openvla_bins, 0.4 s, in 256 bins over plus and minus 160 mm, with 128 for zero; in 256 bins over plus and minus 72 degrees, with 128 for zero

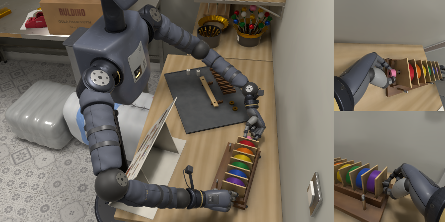R 243 319 1242, 57 19 80, 82 -8 -57, 12, tips 15 28 124, 15 65 125, 6 45 62, -10 43 56, -22 42 51. L 363 120 1443, -54 81 -22, -82 -57 -8, 11, tips 15 -28 124, 15 -64 126, 6 -45 63, -10 -43 56, -22 -42 51. Base. Camera 1170, -4 -72 -69

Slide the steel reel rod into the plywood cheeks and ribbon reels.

130 125 131 128 128 128 0 128 128 128 128 128 128 128 128 128 128 128 128 128 128 128 128 128 128 128 128 128 0 129 129 128 128 128 128 128 128 128 128 128 128 128 128 128 128 128 128
